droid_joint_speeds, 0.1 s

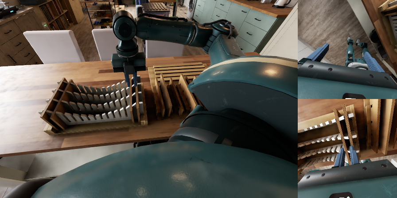R joints 84 64 -75 120 92 -99 94, 389 -269 149, 1 0 -100, -63 -77 -1, 17. L joints 125 63 -90 123 121 -106 65, 318 243 294, 0 0 -100, 0 -100 0, 110. Torso joints 457. Base. Head -46 49. Camera 84 -55 467, 46 -47 -75, -72 -70 0

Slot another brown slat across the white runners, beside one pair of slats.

[-0.14, 0.72, 0.08, 0.49, 0.06, 0.12, -0.23, 0.85, 0.00, 0.01, 0.00, 0.00, 0.00, 0.00, 0.00, 0.00, 0.000, 0.000, 0.000, 0.00, 0.00, 0.00]
